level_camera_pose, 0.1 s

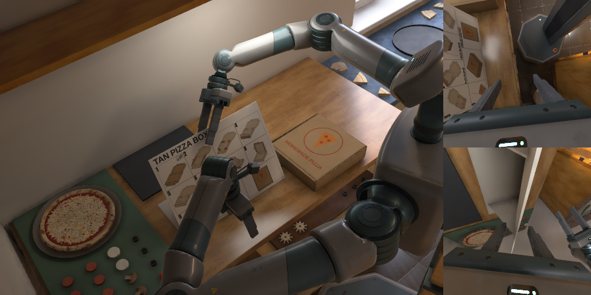R -145 1039 1067, -30 67 -68, 51 -49 -71, 60. L -36 1082 772, 17 98 12, 60 0 -80, 90. Base. Camera 1279, -6 71 70, 100 9 0
R464760517470567432551451429060 L491770443517598512560500420090 B500500500

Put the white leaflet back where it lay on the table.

R461751520470567432551451429070 L491770443516598512560500420090
